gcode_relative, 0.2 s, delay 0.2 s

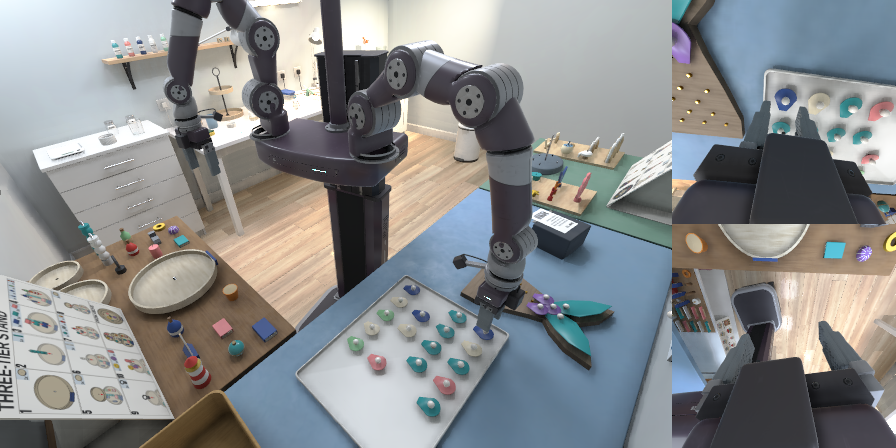R 259 -288 1099, 0 0 -100, 0 -100 0, 94. L 198 560 864, 0 0 -100, 96 -27 0, 38. Base. Camera 753 564 1489, -65 -49 -58, -55 83 -8

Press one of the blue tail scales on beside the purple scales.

T1 G91 G1 X-0.2 Y-0.3 Z0.0
T2 G91 G1 X2.9 Y-2.6 Z-19.8
